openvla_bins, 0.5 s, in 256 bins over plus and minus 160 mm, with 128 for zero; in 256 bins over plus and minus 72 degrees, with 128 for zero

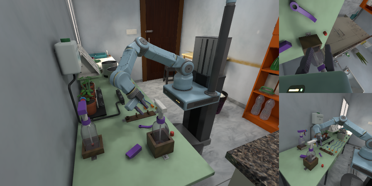R 31 74 690, 64 71 28, 58 -69 44, 33. Camera 523, -4 -89 -45

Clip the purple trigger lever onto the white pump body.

120 152 157 115 66 154 118
